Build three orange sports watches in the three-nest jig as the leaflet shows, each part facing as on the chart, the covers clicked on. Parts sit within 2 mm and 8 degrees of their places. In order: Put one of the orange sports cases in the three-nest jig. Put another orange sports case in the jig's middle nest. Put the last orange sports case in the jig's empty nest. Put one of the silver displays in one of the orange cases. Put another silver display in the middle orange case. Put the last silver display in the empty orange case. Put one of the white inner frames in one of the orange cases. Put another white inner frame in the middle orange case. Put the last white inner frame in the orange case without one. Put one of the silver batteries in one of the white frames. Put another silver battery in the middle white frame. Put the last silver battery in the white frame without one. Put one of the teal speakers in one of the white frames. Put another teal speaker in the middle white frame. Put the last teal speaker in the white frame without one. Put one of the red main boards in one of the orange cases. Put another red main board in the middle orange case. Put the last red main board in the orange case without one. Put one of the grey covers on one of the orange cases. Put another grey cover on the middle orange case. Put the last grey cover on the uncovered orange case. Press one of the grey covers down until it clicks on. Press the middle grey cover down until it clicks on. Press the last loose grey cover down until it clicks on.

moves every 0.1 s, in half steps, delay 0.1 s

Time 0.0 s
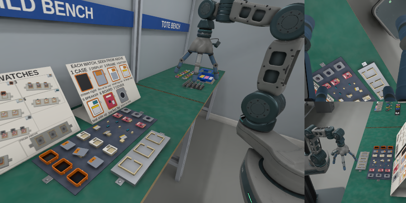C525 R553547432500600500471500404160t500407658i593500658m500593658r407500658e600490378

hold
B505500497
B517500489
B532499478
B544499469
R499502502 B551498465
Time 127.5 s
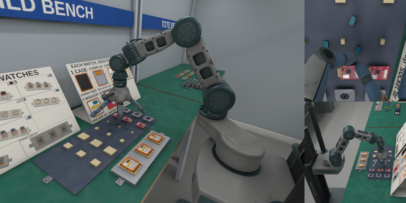C525 R466604414500600500470500596007t500487657i624500638m500513657r376500638e528504400

R500500500500468500500
R500500500500466500500
R500500500500466500500
R500500500500466500500
R500500500500464500500
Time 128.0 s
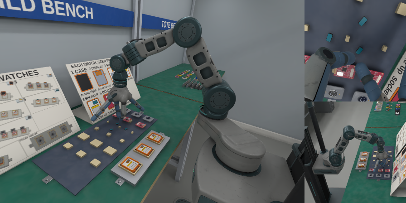C525 R466604414500600500445500584007t500487657i624500638m500513657r376500638e528504400

R502500501500464500500
R502500501500468500500
R500500500500474500500
R500500500500480500500
hold
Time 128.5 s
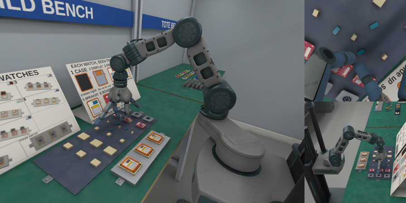C525 R466604414500600500423500563007t500487657i624500638m500513657r376500638e528504401

R500500500
hold
hold
R495506494
R493512489
R491516489
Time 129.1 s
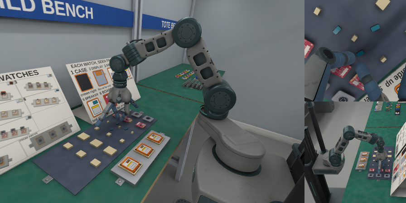C525 R466605414500600500420500560007t500487657i624500638m500513657r376500638e528504400

R494516492
R497514495
R499512497
R500510500
R500508500500498500500
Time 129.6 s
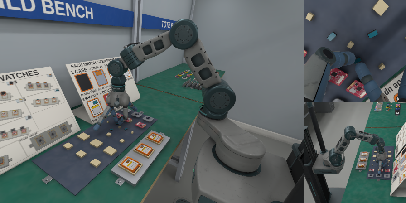C525 R465609412500600500420500560007t500487657i624500638m500513657r376500638e525506400

R508506496500492500500
R513502492500484500500
R514500494500478500500
R512500495500478500500
R514500496500476500500
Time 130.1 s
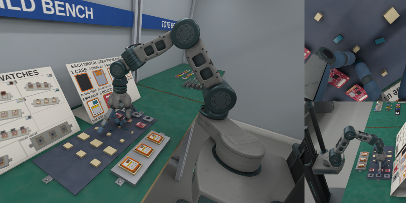C525 R467610411500600500412500548007t500487657i624500638m500513657r376500638e527505400

R518500495500476500500
R524500491500484500500
R531500489
R528500490
R521500492
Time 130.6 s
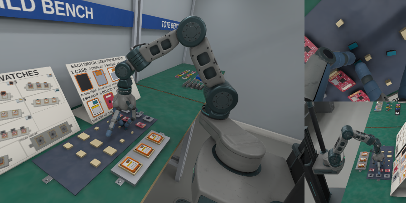C525 R473610409499600500407499537007t500487657i624500638m500513657r376500638e531503399

R514500494e515500500
R510500495
R505498497
R500494500500498500500
R500492500500490500500
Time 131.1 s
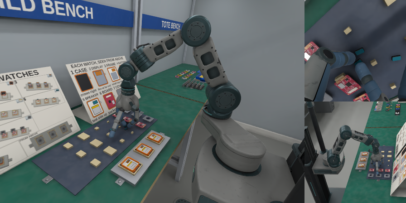C525 R476609408500600500407500537007t500487657i624500638m500513657r376500638e534502399

R500492500500480500500
R500494500501472498500
R500494500501466498500
R500494500500462500500
R498494499500462500500
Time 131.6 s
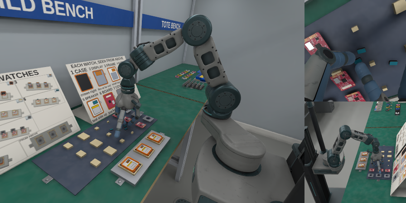C525 R476608408500600500401500515007t500487657i624500638m500513657r376500638e535502398

R497494501500462500500
R497494501500462500500
R497494501500462500500
R497494501500462500500
R497494501500462500500
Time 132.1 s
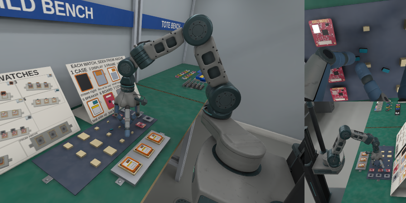C525 R475606408500600500403500476007t500487657i624500638m500513657r376500638e535501398

R497494501500462500500
R496496501500462500500
R496496501500462500500
R495498503500462500500
R495498503500462500500
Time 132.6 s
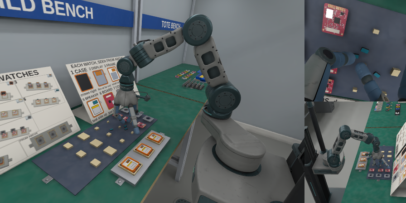C525 R474605408500600500416500446007t500487657i624500638m500513657r376500638e535501399

R493498502500462500500
R493498502502464501500
R495498503502464501500
R495500503500462500500
R493500502500462500500
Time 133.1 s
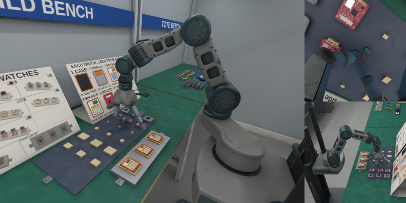C525 R473604409500600500442500418007t500487657i624500638m500513657r376500638e534502399

R493500502500464500500
R495500503500470500500
R495500503500480500500e497508503
R497500501500490500500
R500500500
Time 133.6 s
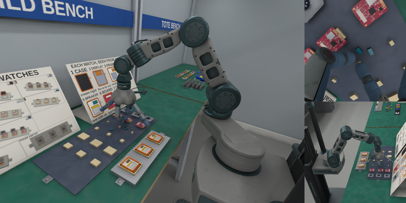C525 R471604410500600500462500407007t500487657i624500638m500513657r376500638e533503399

hold
hold
R507504498500504500500
R512510495500508500500
R514514496500508500500
R512516495500508500500
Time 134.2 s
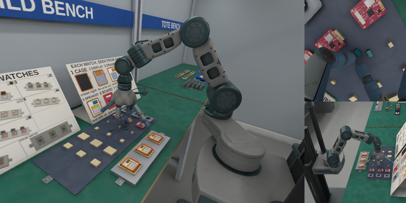C525 R473606409500600500459500409007t500487657i624500638m500513657r376500638e534503399

R508516496
R503514499
R500510500
R500508500
R500506500
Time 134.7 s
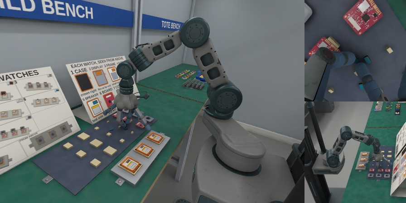C525 R474609409500600500457500410007t500487657i624500638m500513657r376500638e533504399

hold
hold
hold
Rt500505500m500495500
hold
Rt500505500m500495500
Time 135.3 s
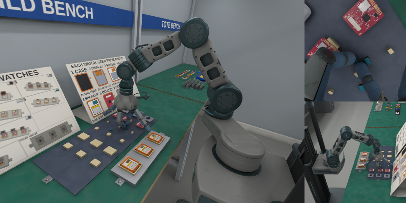C525 R474610409500600500457500410005t500488657i624500638m500512658r376500638e533504399

Rt500501500m500498499
Rt500503498i498500501m500494497r502500502
Rt500503498i496500503r504500503
Ri494500505r505500504
Ri495500504r505500504
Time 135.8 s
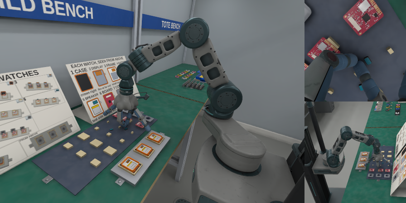C525 R474610409500600500457500410000t500492657i621500641m500508657r379500641e533504399

Ri495500504r507500505
Ri495500504
R500498500i495500504r505500504
R500492500i496500503
R501482498r502500502
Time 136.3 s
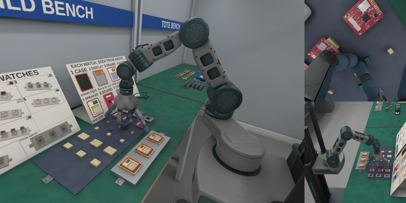C525 R474610409500600500457500410000t500492657i614500646m500508657r386500646e533504399

R502464486
R504452468500502500500
R510462436
R514478410501502498500r499500499
R515490398500504500500
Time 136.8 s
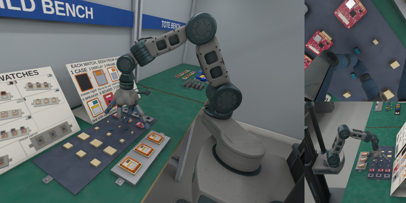C525 R475601401500600500456500410000t500492657i612500648m500508657r388500648e538500396

R516496396500504500500
R518500397r501500500
R516502394498502499500r501500501
R516504394498502499500
R517504398498502499500
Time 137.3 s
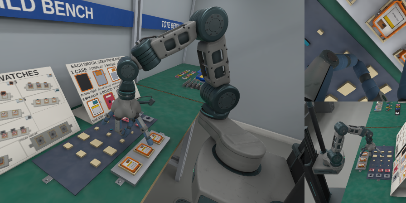C525 R479600374499600501453500411000t500492657i612500648m500508657r388500648e540497386

R515506412501502498500e494510467
R511508430501502498500r499500499e492512472
R507508456498502499500e493506483
R501506475e492502491
R501504490r501500500
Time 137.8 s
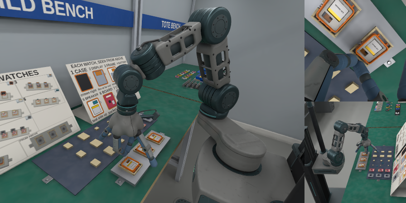C525 R483602353500600501451501413000t500492657i612500648m500508657r388500648e538498378

hold
hold
hold
R505502497
R512504495
R514508494
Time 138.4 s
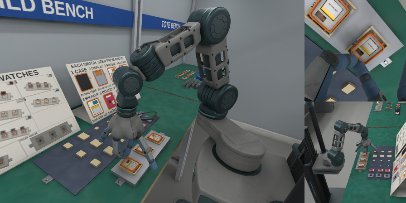C525 R483602352500600500451500413000t500492657i612500648m500508657r389500648e538498378

R510510495500502500500
R506510495
R503510499
R500508500
R500508500
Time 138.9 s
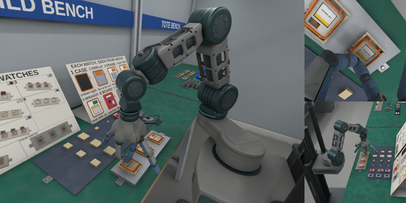C525 R486605351500600500451500413000t500492657i612500648m500508657r389500648e538498377

hold
hold
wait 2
R500498500t500502499i501500500m500496498r499500500
R500496500t500499500i505500496m500500499r495500497
R500496500t500496500i510500492m500504500r491500493
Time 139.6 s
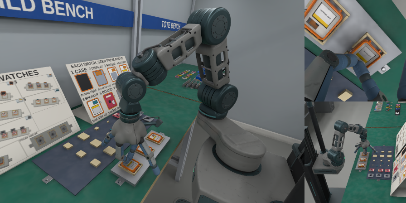C525 R486606351500600500451500413000t500492657i612500648m500508657r388500648e537498377

R499494502t500495500m500505500r489500491
R499484504i506500495
R496476513i504500496
R492476539500502500500
R486482565500504500500
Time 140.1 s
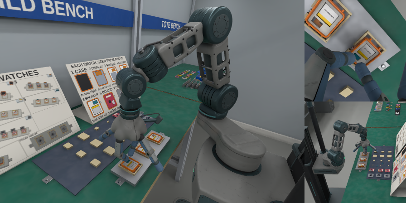C525 R485602352500600500451500413007t500487657i622500640m500513657r377500639e539497378

R483490581500504500500
R479496586499506497500
R479500586499508497500
R479500588500508500500
R481500586500506500500
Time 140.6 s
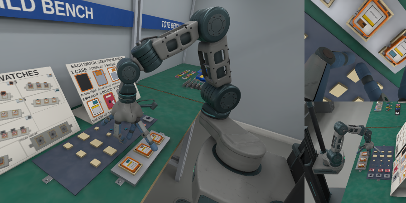C525 R481600372501600499447500415007t500487657i624500638m500513657r376500638e540497386

R481500588501506498500
R481504586501508498500
R482510584500508500500
R482514576500508500500
R487518563500508500500
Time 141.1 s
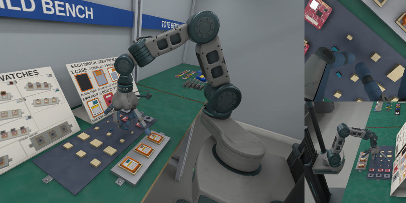C525 R475601397502600498441500419007t500487657i624500638m500513657r376500638e536500396

R489516541500506500500
R495510524500504500500
hold
R499502502
hold
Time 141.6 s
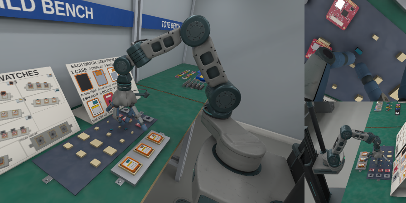C525 R474604405503600497438500422007t500487657i624500638m500513657r376500638e533502398

hold
hold
R506506495
R511512493
R511514491
R509514492
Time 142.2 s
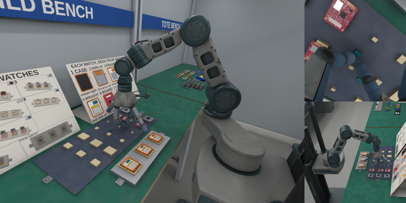C525 R475606404503600498438500422007t500487657i624500638m500513657r376500638e534502398

R506514495
R503514499500502500500
R500512500
R500508500
R500504500
